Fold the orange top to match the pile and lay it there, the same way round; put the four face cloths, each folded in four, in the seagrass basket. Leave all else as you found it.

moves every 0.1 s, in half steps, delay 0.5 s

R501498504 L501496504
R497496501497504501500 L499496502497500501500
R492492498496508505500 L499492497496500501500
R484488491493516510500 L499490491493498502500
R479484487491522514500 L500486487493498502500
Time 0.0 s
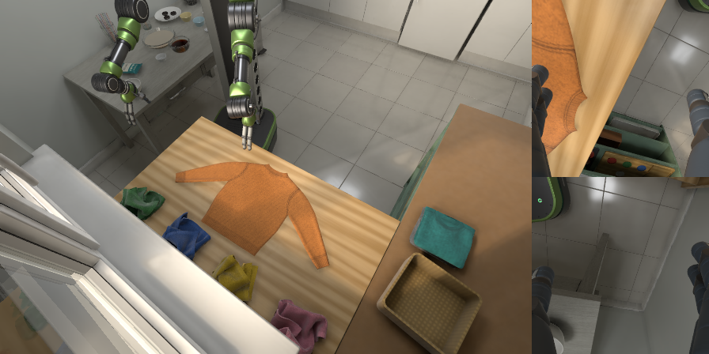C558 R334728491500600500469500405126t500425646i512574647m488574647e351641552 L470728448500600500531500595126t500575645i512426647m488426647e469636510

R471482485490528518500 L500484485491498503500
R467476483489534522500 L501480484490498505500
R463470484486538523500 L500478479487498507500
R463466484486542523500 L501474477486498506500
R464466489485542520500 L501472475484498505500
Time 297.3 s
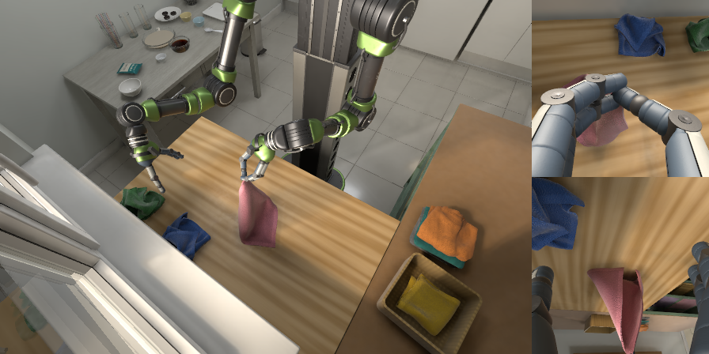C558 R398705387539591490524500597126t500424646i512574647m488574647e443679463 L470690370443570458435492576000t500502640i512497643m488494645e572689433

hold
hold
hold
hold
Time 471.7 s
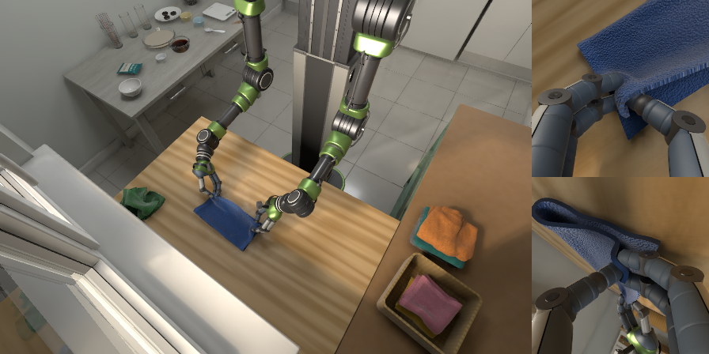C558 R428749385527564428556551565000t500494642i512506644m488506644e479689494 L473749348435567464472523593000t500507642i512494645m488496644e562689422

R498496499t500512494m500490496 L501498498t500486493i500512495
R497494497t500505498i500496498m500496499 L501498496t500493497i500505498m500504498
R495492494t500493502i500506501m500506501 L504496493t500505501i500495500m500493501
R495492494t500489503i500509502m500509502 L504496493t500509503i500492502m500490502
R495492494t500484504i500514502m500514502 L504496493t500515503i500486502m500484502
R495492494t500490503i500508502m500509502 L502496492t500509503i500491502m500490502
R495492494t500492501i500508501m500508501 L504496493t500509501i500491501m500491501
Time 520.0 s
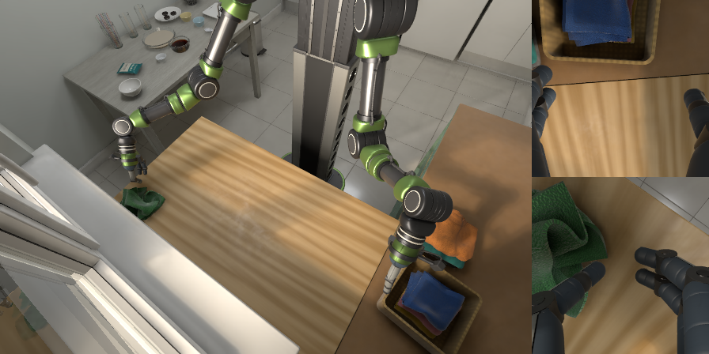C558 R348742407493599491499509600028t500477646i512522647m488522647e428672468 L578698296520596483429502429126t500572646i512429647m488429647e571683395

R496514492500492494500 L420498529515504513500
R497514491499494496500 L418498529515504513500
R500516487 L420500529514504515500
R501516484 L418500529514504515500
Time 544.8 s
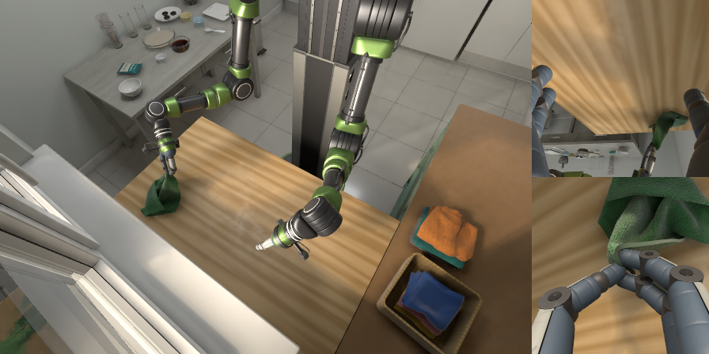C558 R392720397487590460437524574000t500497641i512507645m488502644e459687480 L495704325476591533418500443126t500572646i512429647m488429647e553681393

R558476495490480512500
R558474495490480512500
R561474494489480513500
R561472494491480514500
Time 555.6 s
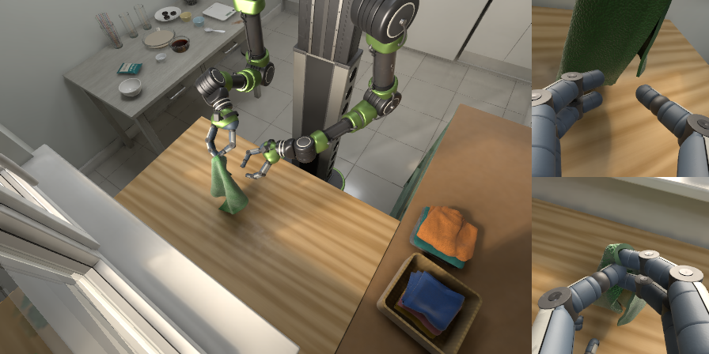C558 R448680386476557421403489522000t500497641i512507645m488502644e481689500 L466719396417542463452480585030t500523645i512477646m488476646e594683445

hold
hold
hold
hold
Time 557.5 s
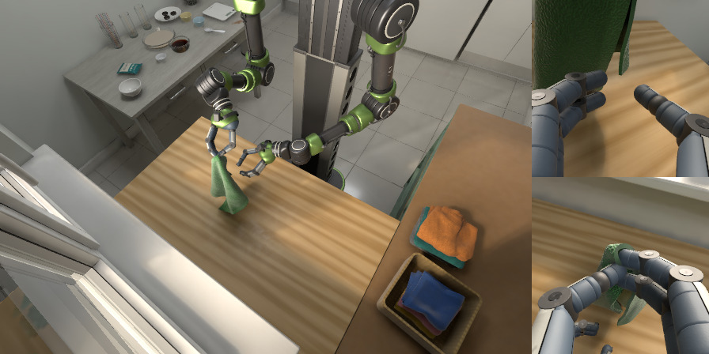C558 R448680386476557421403489522000t500497641i512507645m488502644e481689500 L461722399414537465458486590026t500522645i512479647m488479647e592685441

L485514502
L485512502
L485512502
L485512502
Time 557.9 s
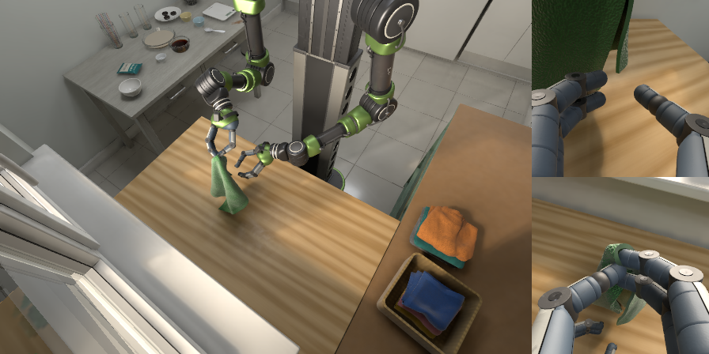C558 R448680386476557421403489522000t500497641i512507645m488502644e481689500 L459724399414537465458486590026t500522645i512479647m488479647e590685440

L483512501
L482512503
L480510502
L482510503
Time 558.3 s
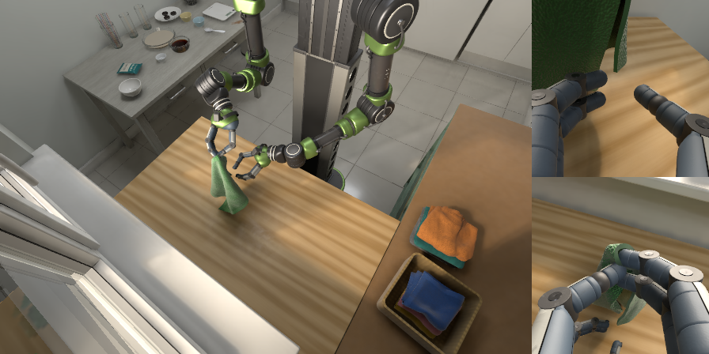C558 R448680386476557421403489522000t500497641i512507645m488502644e481689500 L457727399413537466459486590026t500522645i512479647m488479647e587686438

L480506502
L480502502
L479498500
L478496497
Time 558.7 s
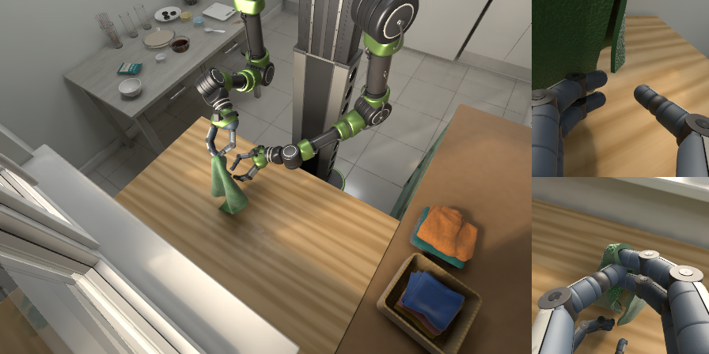C558 R448680386476557421403489522000t500497641i512507645m488502644e481689500 L453729399413537466459486590026t500522645i512479647m488479647e585687436

L480494496
L484492497
L492488500
L496486499
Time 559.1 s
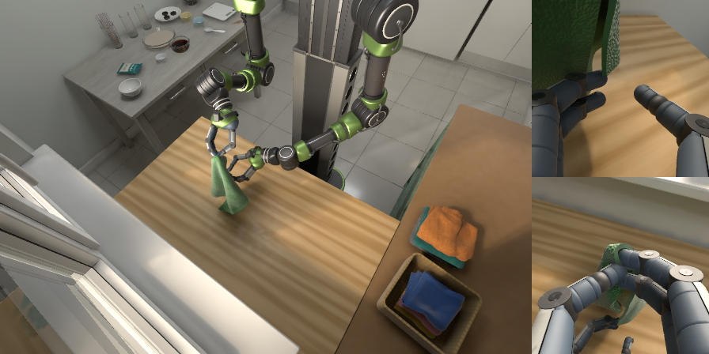C558 R448680386476557421403489522000t500497641i512507645m488502644e481689500 L450730399413537466459486590026t500522645i512479647m488479647e582688435

L500482500
L501480498
L503478499
L502478501
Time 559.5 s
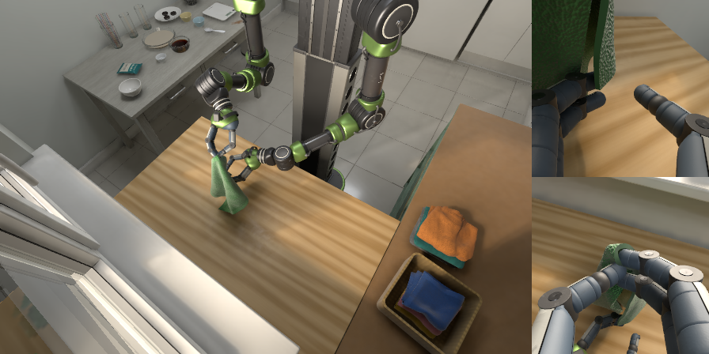C558 R448680386476557421403489522000t500497641i512507645m488502644e481689500 L447730399413537466459486590026t500522645i512479647m488479647e579688433

L502480501
L502484501
L500488500
hold
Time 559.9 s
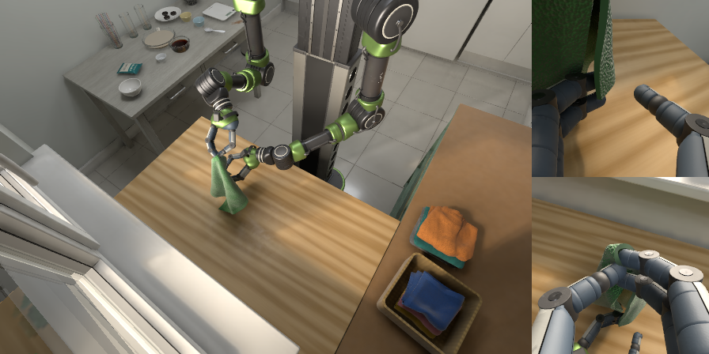C558 R448680386476557421403489522000t500497641i512507645m488502644e481689500 L446727398413537466459486590026t500522645i512479647m488479647e579688433

hold
L501498503
hold
hold
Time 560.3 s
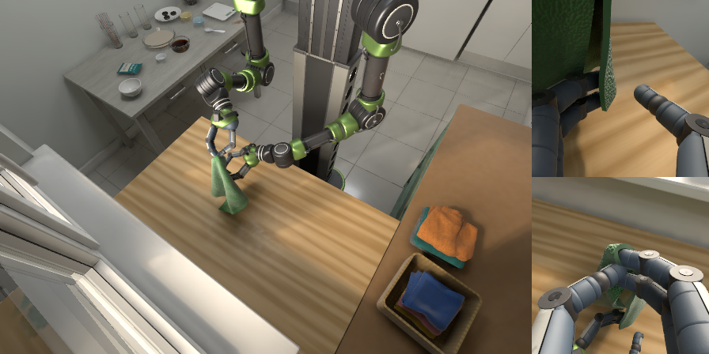C558 R448680386476557421403489522000t500497641i512507645m488502644e481689500 L446724398413537466459486590026t500522645i512479647m488479647e580688434

hold
L503498499t500498500i500502500m500502500
Lt500496499i500504499m500504499
L503496497t500498500i500504500m500504500
L503496497t500497499i500503499m500503499
L503496497t500491497i500508498m500508498
L505496497t500497500i500504500m500504500
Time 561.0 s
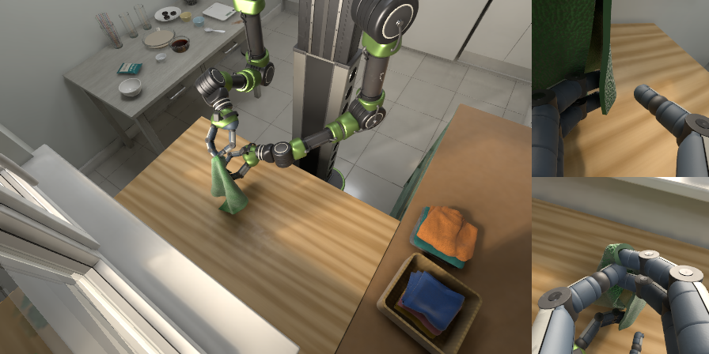C558 R448680386476557421403489522000t500497641i512507645m488502644e481689500 L446723398413537466459486590026t500522645i512479647m488479647e580688434

L505496497i500503501m500503501
L505496497t500500502i500502501m500502501
L503496497t500498501i500503500m500504500
L503496497t500497501i500503500m500503500
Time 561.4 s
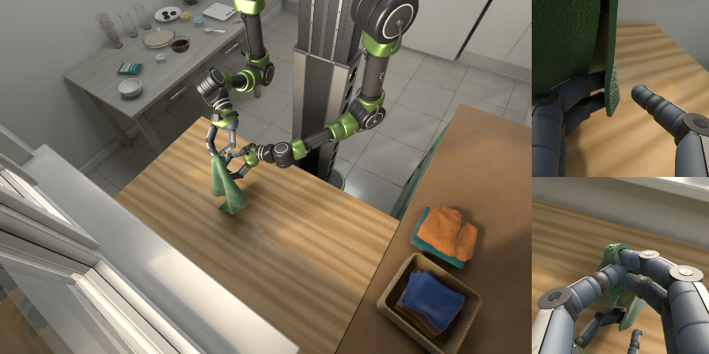C558 R448680386476557421403489522000t500497641i512507645m488502644e481689500 L446723397413537466459486590019t500519645i512483646m488483646e580688434

L503496497t500499500
Lt500493497i500506498m500506498
Lt500486493i500512495m500512495
Lt500482491i500514493m500514493
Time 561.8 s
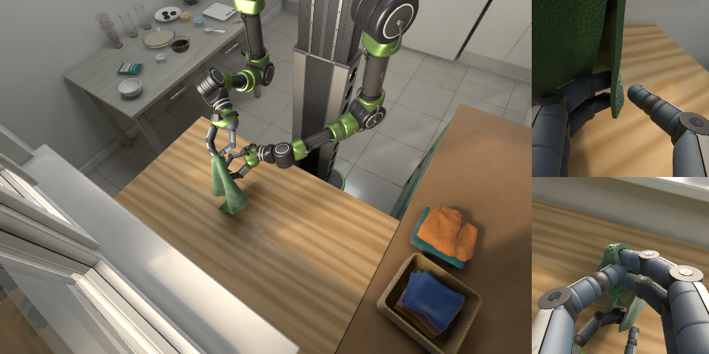C558 R448680386476557421403489522000t500497641i512507645m488502644e481689500 L447723397413537466459486590011t500515645i512487646m488487646e580688434

Lt500484492i500513494m500513494
Lt500484492i500513494
hold
hold
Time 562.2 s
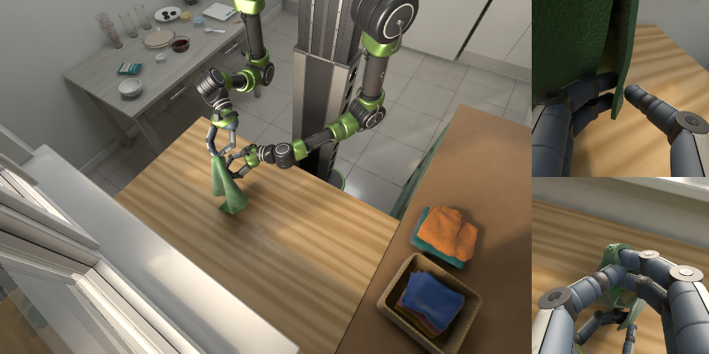C558 R448680386476557421403489522000t500497641i512507645m488502644e481689500 L447722396413537466459486590002t500511644i512492646m488492646e580688434

hold
hold
hold
hold
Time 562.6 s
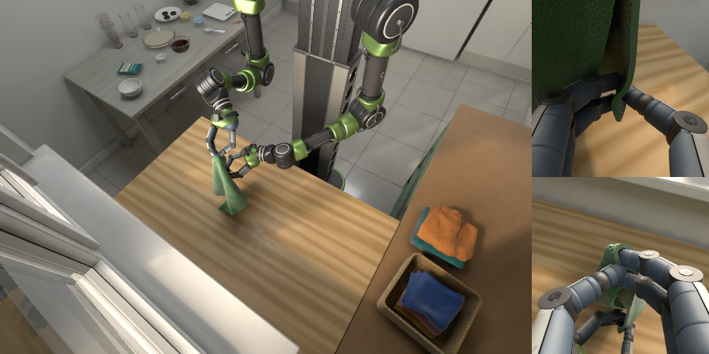C558 R448680386476557421403489522000t500497641i512507645m488502644e481689500 L447722396413537466459486590000t500508643i512493645m488494645e580688434

L504498499501500498500
R502498501501502496500 L509498499
R502498501502506494500 L516498497499500497500
R500498500503508490500 L520498496499500497500
R500500500502508488500 L523496495499500497500
R500500500502508486500 L525496493499498496500
R500502500503510484500 L530496493499498496500
R499500497503512482500 L532496491498500493500
R499502497503512482500 L534494492
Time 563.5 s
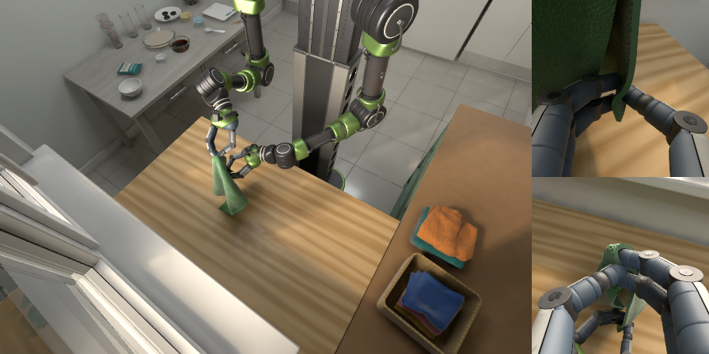C558 R448680386476558422403491523000t500497641i512507645m488502644e480689499 L448722395414538466459487590000t500508643i512493645m488494645e580688435

R498502499502514480500 L535496490498500493500
R498504499502514480500 L534494492
R498504499502514480500 L532494491498498493500
R498504499504512480500 L532492491
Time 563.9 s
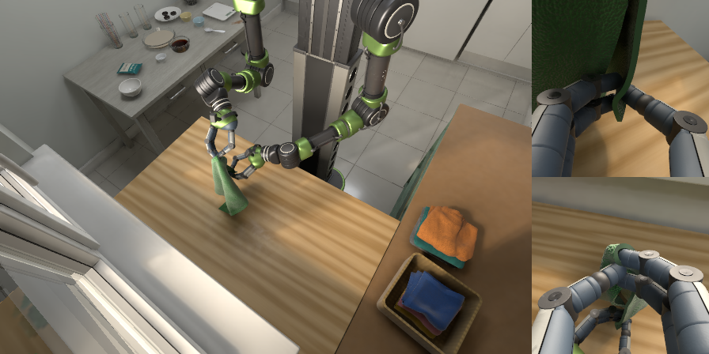C558 R448680385477561424404499528000t500497641i512507645m488502644e480689499 L453722394415540465458488590000t500508643i512493645m488494645e583687436

R498504499504512480500 L532494491498498493500
R496504499504512480500 L532492491
R496504499503514482500 L530492491500500494500
R496506501503514482500 L530492491498500493500
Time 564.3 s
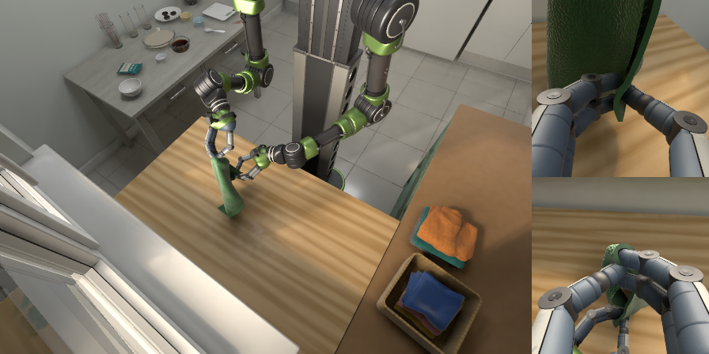C558 R447681385478565427407509536000t500497641i512507645m488502644e480689498 L458721392416542465458490590000t500508643i512493645m488494645e585687439

R497506501503514482500 L528490490498500493500
R496508501502514480500 L529488488498498493500
R496508501502514480500 L528486486498498493500
R493510502502514480500 L529486482498498493500
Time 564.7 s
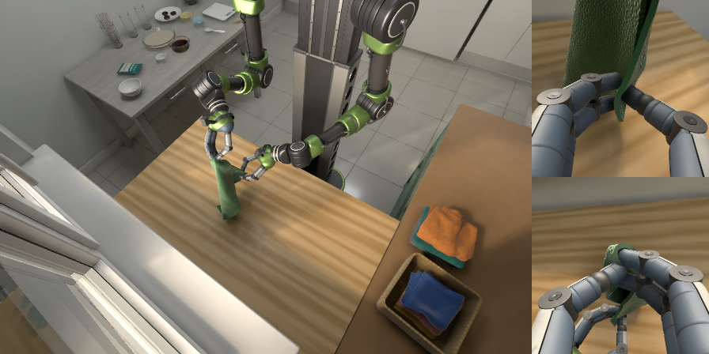C558 R447682385481569430411519543000t500497641i512507645m488502644e479689497 L463720390418545464457492590000t500508643i512493645m488494645e588686442

R493512502504512480500 L527484481498500493500
R493514502504512480500 L527484479500500494500
R493514502504512480500 L526480479500500494500
R495514503504514480500 L524480476498498493500
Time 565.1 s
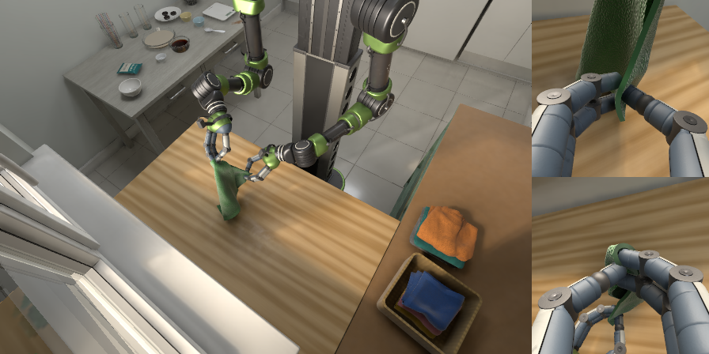C558 R446684384483572433418527550000t500497641i512507645m488502644e479689496 L468719388420548464456495590000t500508643i512493645m488494645e589685445

R495516503504514480500 L522478476498498493500
R495516503502514480500 L520478477498500493500
R493518502502514480500 L517478478498500493500
R493518502503514482500 L515478480498500493500
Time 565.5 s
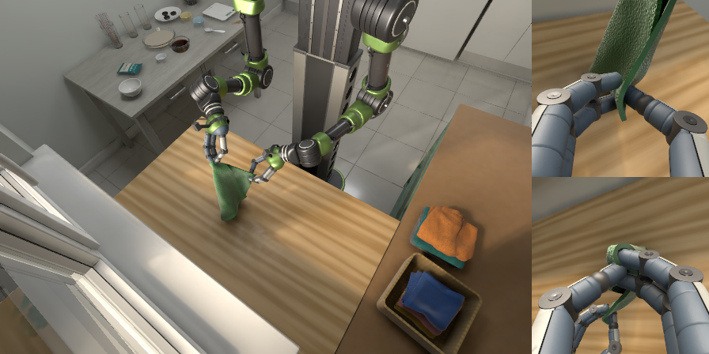C558 R445686384487575436425535556000t500497641i512507645m488502644e479689496 L473716385422550463456497590000t500508643i512493645m488494645e588685447

R496520501503514482500 L512476481498498493500
R498520499504512480500 L510476480
R498522499502512480500 L508476482500498494500
R498524499502512480500 L507474483498500493500
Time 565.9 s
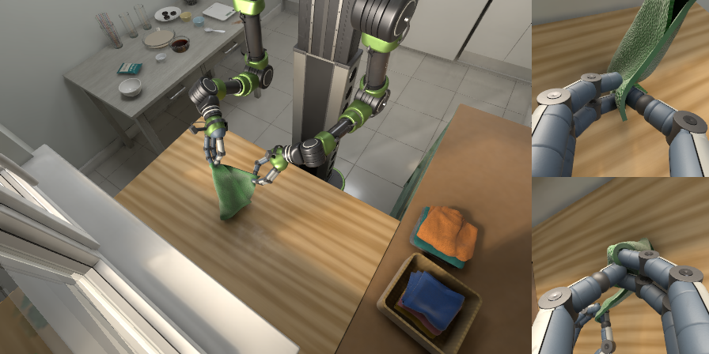C558 R444689385491578438434542563000t500497641i512507645m488502644e479689496 L476713381424553463455499590000t500508643i512493645m488494645e586685448

R498526499504514480500 L505474485498500493500
R500528500504514480500 L504472487498500493500
R503532499504514480500 L503472484
R504536499503514482500 L505470485498500493500
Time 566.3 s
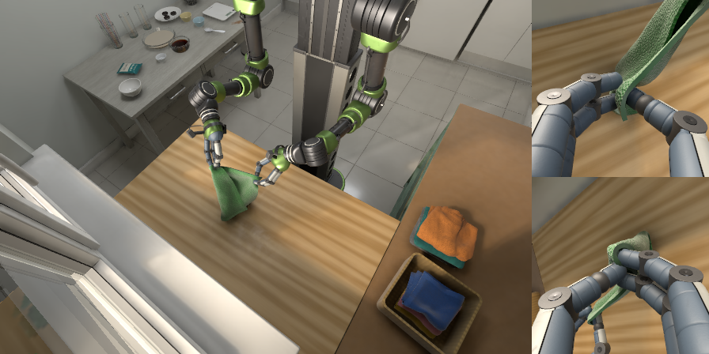C558 R443692384495580440445548568000t500497641i512507645m488502644e480689497 L478709377426555461455502589000t500508643i512493645m488494645e584685448

R505540497503514482500 L505470485
R507544498503514482500 L502466486498500493500
R509548497502512480500 L502468486498498493500
R509550497502512480500 L500466485498498493500
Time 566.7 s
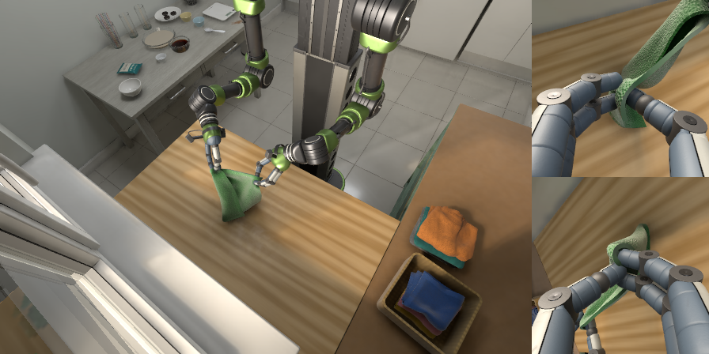C558 R443697384500582442456552573000t500497641i512507645m488502644e480689497 L479705374429558461455504589000t500508643i512493645m488494645e582686446

R509550497502512480500 L500466485500498494500
R509548497503512482500 L500468487500500494500
R509546497503512484500 L500470487499500496500
R509542497502510486500m500491495 L499472489497500495500
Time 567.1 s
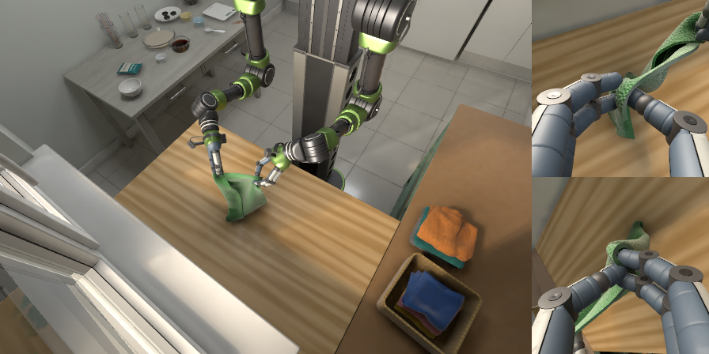C558 R443704383505583444468554577000t500497641i512507645m488502644e481689498 L479700371431560460455507589000t500508643i512493645m488494645e579687443

R507536498502508488500 L499476491
R507530498501506490500 L498478493
R504524499502506492500 L499482496499500497500
R504516499
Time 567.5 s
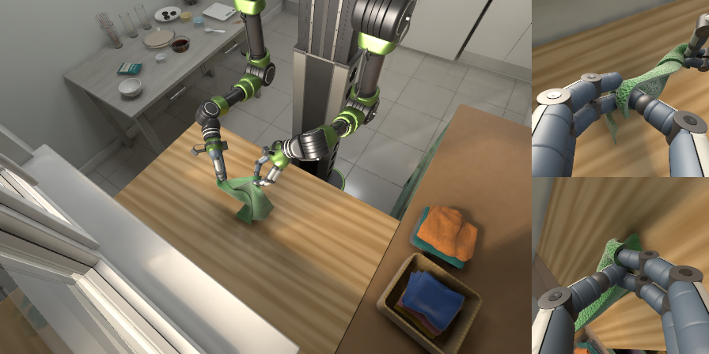C558 R445712382510583445479556580000t500497641i512506645m488502644e481689500 L479695369433563460455509589000t500508643i512493645m488494645e576688439

hold
Ri500486494
Li500514494
hold
